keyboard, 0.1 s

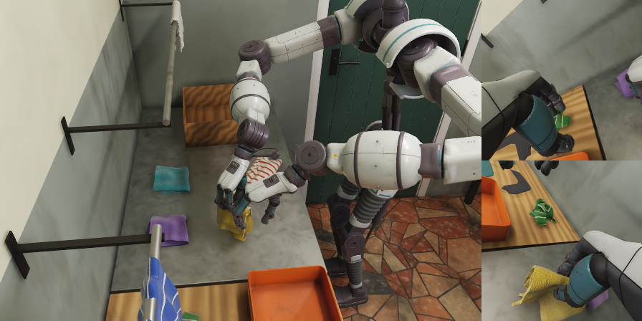R -37 962 1025, -4 100 -4, -67 -5 -74, 7, tips 20 41 154, 29 67 155, 6 68 155. L 30 841 838, -20 98 -7, 94 21 28, 50, tips 21 -23 153, 30 -93 155, 6 -93 155. Base. Camera 1913, 0 60 80, 100 1 0

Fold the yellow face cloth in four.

R> a6 r4 w1 e2 x7
